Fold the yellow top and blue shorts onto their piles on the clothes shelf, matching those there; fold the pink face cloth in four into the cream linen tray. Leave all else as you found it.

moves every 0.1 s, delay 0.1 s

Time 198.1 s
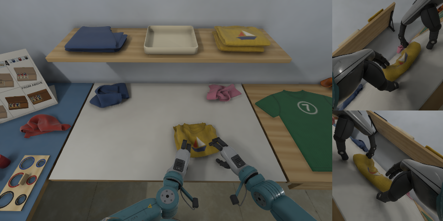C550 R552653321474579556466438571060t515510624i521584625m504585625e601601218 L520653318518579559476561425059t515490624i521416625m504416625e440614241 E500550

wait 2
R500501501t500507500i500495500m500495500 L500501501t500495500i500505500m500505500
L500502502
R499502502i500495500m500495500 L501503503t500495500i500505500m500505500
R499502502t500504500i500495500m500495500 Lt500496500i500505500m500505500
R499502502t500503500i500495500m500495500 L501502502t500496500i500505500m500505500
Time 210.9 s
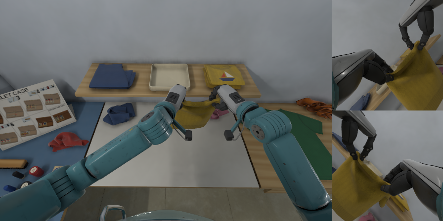C550 R544604350480580556473440575007t515533624i520554626m505556626e591607245 L514604350521580556472560425004t512466625i521451625m504444626e435603273 E500550

R489473503501500501500 L489473503
R489473504502500501500 L489472504502500500500
R488473504 L489473504e492490512
R488473504 L488473504501500499500e491490512
R487473504502500501500 L487474504501500499500e491490511
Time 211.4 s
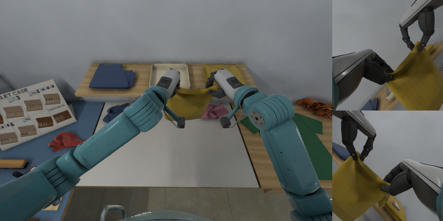C550 R538589352479579558473438574007t515533624i520554626m505556626e586607254 L508589352521578559473562427004t512466625i521451625m504444626e431599278 E500550

R486474505 L486475505502500499500
R486474505502500501500 L486474505
R486474506 L486475505501500500500
R485475506502500500500 L485474506502500500500
R485476507 L484475507
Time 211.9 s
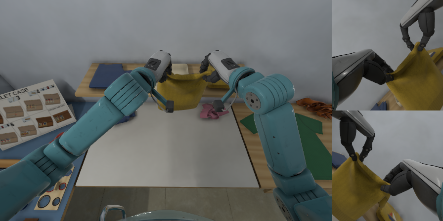C550 R530575355478577561474436572007t515533624i520554626m505556626e580604266 L500575355522576561474565428004t512466625i521451625m504444626e426594283 E500550

R485478506501500501500 L485477506501500499500
R486480505501500501500 L486480506501499499500
R489483505e495490516 L489484505
R491485504502500500500e503488515 L490486504501500500500
R493489503e503491512 L492489503
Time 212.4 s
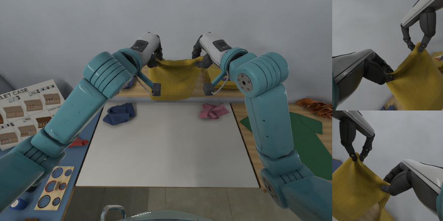C550 R524565358478575562474434571007t515533624i520554626m505556626e574600276 L494565358523575562475566430004t512466625i521451625m504444626e423589287 E500550

R494492502e498495508 L494492502501500500500
R496495501e497497504 L497495501
hold
R500500500
hold
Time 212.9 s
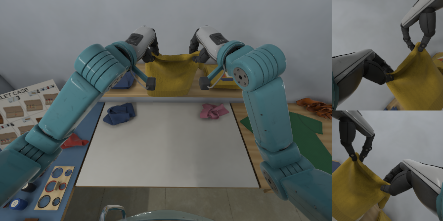C550 R521562359478575563474434570007t515533624i520554626m505556626e574597280 L491562359523574563475567430004t512466625i521451625m504444626e421587288 E500550

hold
hold
hold
B501498500
B503490500
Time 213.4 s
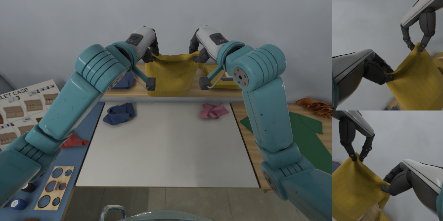C550 R521562359478575563474433570007t515533624i520554626m505556626e574597280 L491562359523574563475567430004t512466625i521451625m504444626e421587288 E500550

B507479500
B510467499
B513457499
B516450499
B518444500
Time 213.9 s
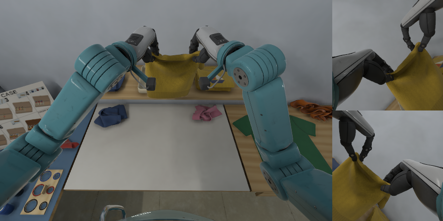C550 R521562359478575563474433570007t515533624i520554626m505556626e571597279 L491562359523574563475567430004t512466625i521451625m504444626e418587287 E500550

B519440499
B519439499
B519441499
B517445499
B515450499
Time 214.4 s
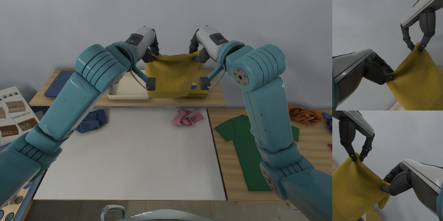C550 R521562359478575563475433570007t515533624i520554626m505556626e570597279 L491562359523574563475567430004t512466625i521451625m504444626e417587287 E500550

B513458500
B511467500
B507478500
B503490500
hold
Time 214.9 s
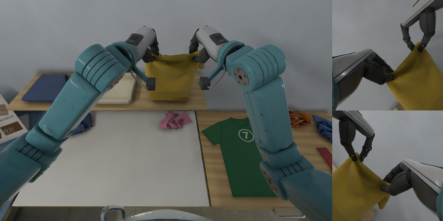C550 R521562359478575563475433570007t515533624i520554626m505556626e572597280 L491562359523574563475567430004t512466625i521451625m504444626e419587288 E500550

hold
hold
hold
hold
hold
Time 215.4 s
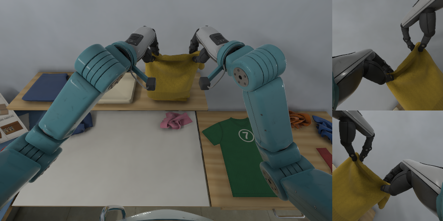C550 R521562359478575563474433570007t515533624i520554626m505556626e573597280 L491562359523574563475567430004t512466625i521451625m504444626e420587288 E500550

hold
hold
hold
hold
hold
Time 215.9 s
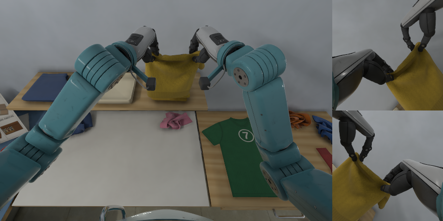C550 R521562359478575563474433570007t515533624i520554626m505556626e574597280 L491562359523574563475567430004t512466625i521451625m504444626e421587288 E500550

hold
hold
hold
hold
hold
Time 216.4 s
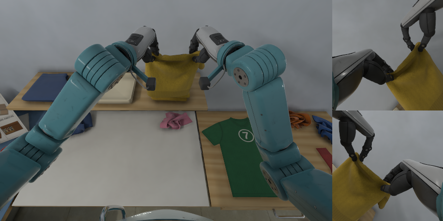C550 R521562359478575563474433570007t515533624i520554626m505556626e574597280 L491562359523574563475567430004t512466625i521451625m504444626e421587288 E500550

hold
hold
hold
hold
hold
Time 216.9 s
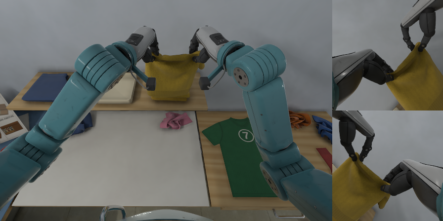C550 R521562359478575563474433570007t515533624i520554626m505556626e574597280 L491562359523574563475567430004t512466625i521451625m504444626e421587288 E500550

hold
hold
hold
hold
hold
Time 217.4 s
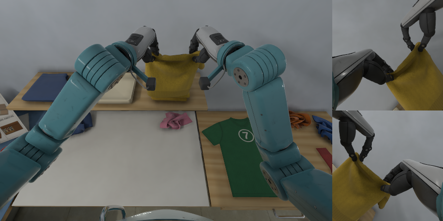C550 R521562359478575563474433570007t515533624i520554626m505556626e574597280 L491562359523574563475567430004t512466625i521451625m504444626e421587288 E500550

hold
hold
hold
hold
hold
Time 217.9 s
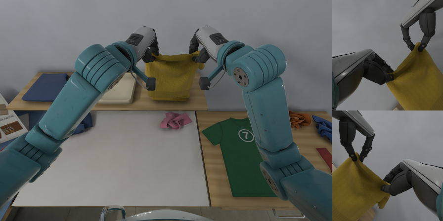C550 R521562359478575563474433570007t515533624i520554626m505556626e574597280 L491562359523574563475567430004t512466625i521451625m504444626e421587288 E500550

hold
hold
R500500503 L500500503
R500499506 L500499506
R499499509 L499498509
R499498511 L499499511
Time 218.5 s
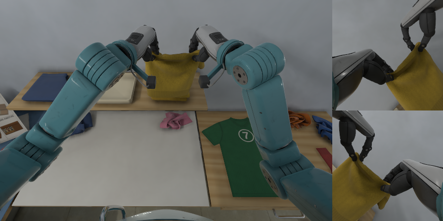C550 R521562361478575563474434570007t515533624i520554626m505556626e574596281 L491562361523574563475567430004t512466625i521451625m504444626e421587289 E500550

R499498513 L499499513
R499498515 L499498515
R499499517e504491509 L499497517
R500498519e506489510 L499498519
R500498521e506488511 L499498522
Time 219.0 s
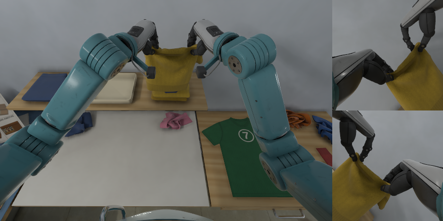C550 R521561368478575563474434570007t515533624i520554626m505556626e573593285 L491561367523574563475567430004t512466625i521451625m504444626e422585291 E500550

R499498523e503488511 L499498524
R499498525501499501500e499489510 L498498525
R500498525 L499498525
R500499525 L499499525
R500499525 L500499525
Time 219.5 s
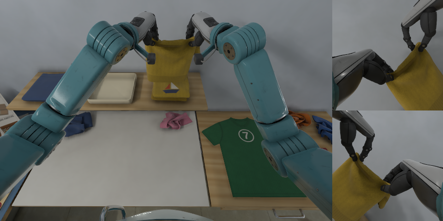C550 R520560381477574563474433570007t515533624i520554626m505556626e574587290 L490560381523574563475567430004t512466625i521451625m504444626e424580295 E500550

R499500526e500485512 L500499526
R500500526e504482512 L500500526
R501500526e501482511 L499500525
R500500525e497484510 L500500525
R499501524e497483511 L500501525
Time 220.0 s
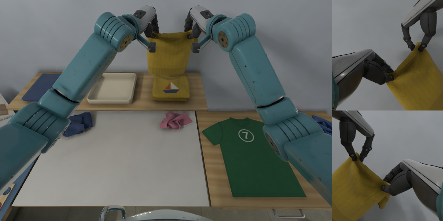C550 R520560395477574563474433570007t515533624i520554626m505556626e573579296 L490560395523574563475567430004t512466625i521451625m504444626e428574299 E500550

R500501523e499481512 L499501524
R501500522e498482510 L499500522
R501501520 L500501520
R500501518 L500501518
R500501516 L500501516
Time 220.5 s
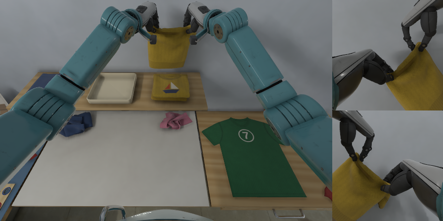C550 R520561407477574563474433570007t515533624i520554626m505556626e571570301 L490561407523574563475567430004t512466625i521451625m504444626e433567303 E500550

R500500514 L500501514
R500501512 L501501511
R500501509 L500501509
R500501507 L499500507
L499500504
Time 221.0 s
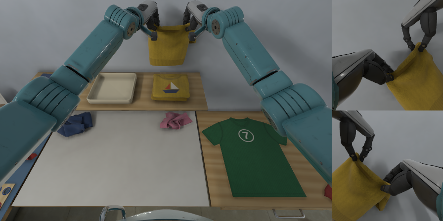C550 R520561413477574563474433570007t515533624i520554626m505556626e568564304 L490561413523574563475567430004t512466625i521451625m504444626e438561306 E500550

hold
R500500500
hold
hold
hold
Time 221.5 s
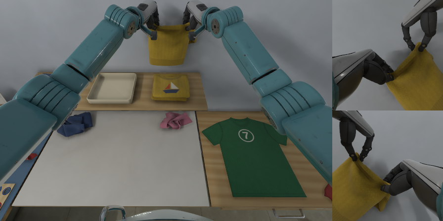C550 R520561414477574563474433570007t515533624i520554626m505556626e567563305 L490561414523574563475567430004t512466625i521451625m504444626e438560306 E500550

hold
hold
hold
hold
hold
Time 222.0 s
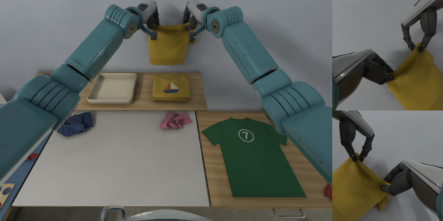C550 R520561414477574563474433570007t515533624i520554626m505556626e567563305 L490561414523574563475567430004t512466625i521451625m504444626e438560306 E500550

R500503500 L500502500
R500506500 L500506500
R499509499 L500509500
R499511499 L500511499
R499513498 L500514498
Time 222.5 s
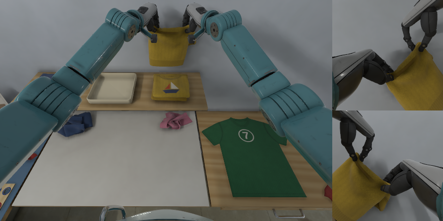C550 R520564414477574563474433570007t515533624i520554626m505556626e567565304 L490564414523574563475567430004t512466625i521451625m504444626e438561306 E500550

R500515497499500500500 L499515497500499501500
R500515494 L499514494
R500514492 L500514491
R500513489 L500513489
R500512487 L500512487
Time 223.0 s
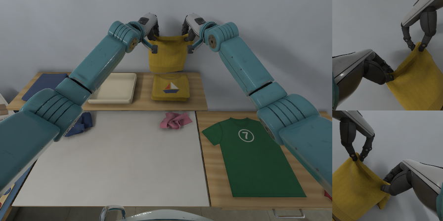C550 R520572411477575562474433570007t515533624i520554626m505556626e568570302 L490571411522574563475567430004t512466625i521451625m504444626e437568303 E500550

R500511485 L500512486
R500511486 L500511486
R500511486 L500511486
R500511486 L501511486499501500500
R500511486499500500500 L500511486
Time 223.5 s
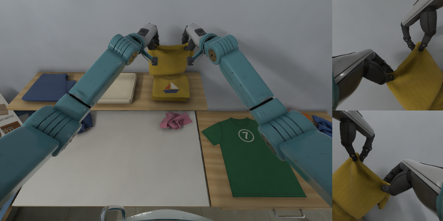C550 R520577404477575562474433570007t515533624i520554626m505556626e571579297 L490577404522574563475567430004t512466625i521451625m504444626e434576299 E500550

R500510487 L500510487499500500500
R500508488 L500509488
R500507490 L501507490
R500506492499500499500 L500505492e494504496
R500504494 L500504494499500501500e495502498
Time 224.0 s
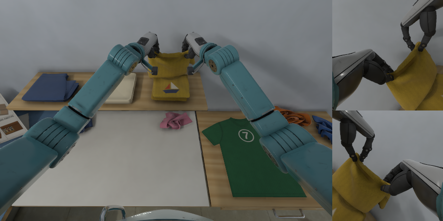C550 R520582397477575562474434571007t515533624i520554626m505556626e573585292 L490582397522575562475566429004t512466625i521451625m504444626e432583295 E500550

R500502497500500500500
hold
hold
hold
hold
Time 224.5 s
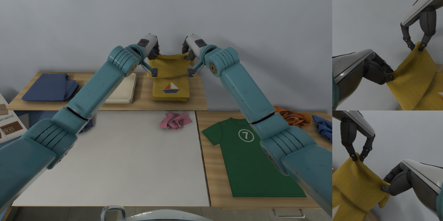C550 R520583396477576561474435571007t515533624i520554626m505556626e573586291 L490583396522576561474565429004t512466625i521451625m504444626e430583294 E500550

hold
hold
hold
hold
hold
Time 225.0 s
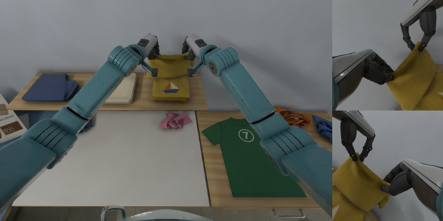C550 R520583396477576561474435571007t515533624i520554626m505556626e573586291 L490583396522576561474565429004t512466625i521451625m504444626e431583294 E500550

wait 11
R500501498 L500501498
R500503496 L500503495
R500505493 L500505493
R500506491 L500506492
R501508490 L501508490
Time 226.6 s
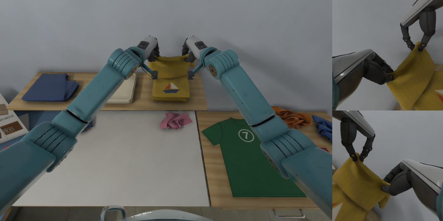C550 R520584394477576561474435571007t515533624i520554626m505556626e574587290 L490584394522576561474565429004t512466625i521451625m504444626e430584293 E500550

R501509489 L501510488501500499500
R501511488 L501511487
R501512487 L500512487
R500513487 L500513488
R500513488 L500514488
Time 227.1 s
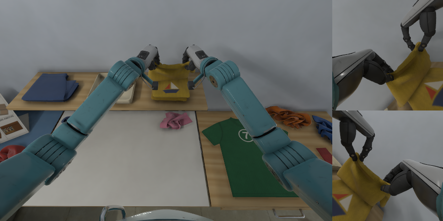C550 R520590388477576561474435571007t515533624i520554626m505556626e575593285 L490590388522575562475566429004t512466625i521451625m504444626e429590288 E500550

R500513489 L500513488
R501513489 L500513489
R500514489 L500514490
R500514490 L500515490
R500515491 L500515490
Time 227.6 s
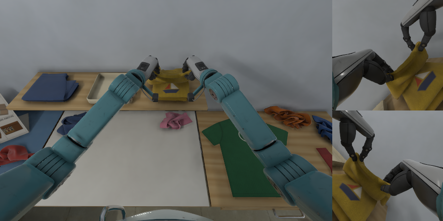C550 R521596383477576561474435571007t515533624i520554626m505556626e576598278 L490596383522575562475566429004t512466625i521451625m504444626e428596282 E500550

R500515491 L500515491
R500515491 L501516491
R500516491 L501515492
R500516492 L500515493
R500514493 L500515493
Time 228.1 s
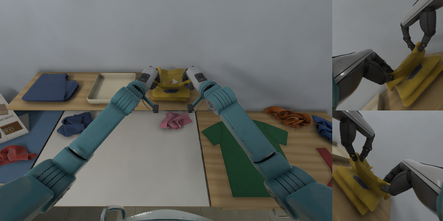C550 R521605377477576561474435571007t515533624i520554626m505556626e576602272 L491605377522575562475566429004t512466625i521451625m504444626e428601276 E500550

R500513495 L500514494
R500511496 L500511495
R500509497 L500508497
R500507498 L500507498
R500505499 L500505499
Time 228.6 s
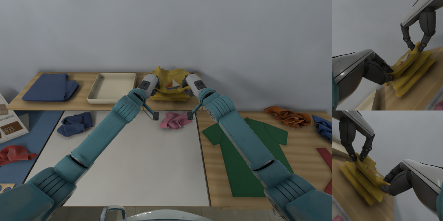C550 R521610375477575562474434571007t515533624i520554626m505556626e576604268 L491610375522575562475566429004t512466625i521451625m504444626e429603272 E500550

hold
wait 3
R500501500t502518494i501488495m500494497 L500500501t505480493i499512495m501506496
R500499500t501506498i501500499m499504499 L500499501t504493497i500498499m501497498
R500499500t500492500i501514500m499514500 L500498500t503508499i500483501m500486499
R500498500t500487500i500518500m500515500 L500497500t503514500i500482500m500485500
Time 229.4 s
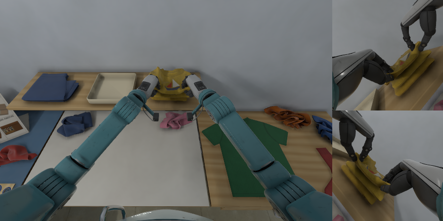C550 R521611375477575562474434571008t515533624i521555626m504558625e576605268 L490611375522575562475566429005t512466624i521449626m504443625e429604272 E500550

R500497500t500486500i500517499m500514500 L500497500t502516501i500479499m500485500
R500496500i500509499m500507500 L500496500t501509500i500488499m500493500
R500497500t500495500i500503500m500502500 L500497500t500503500i500495500m500498500
R500497499t500499500i500499500m500499500 L500497500
R500497499t500501500 L499497499
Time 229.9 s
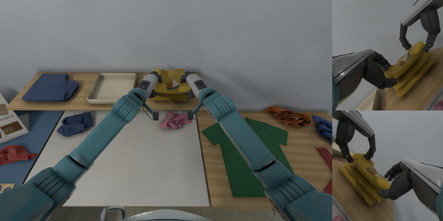C550 R521609374477576561474435571041t515518624i521574625m504574625e576604268 L491609374522575562475566429040t515480624i521426625m504426625e429603272 E500550

R500497499t500502500i500499500 L499497499t500499500
R500497500 L500497499
R501497500 L500497500
hold
hold
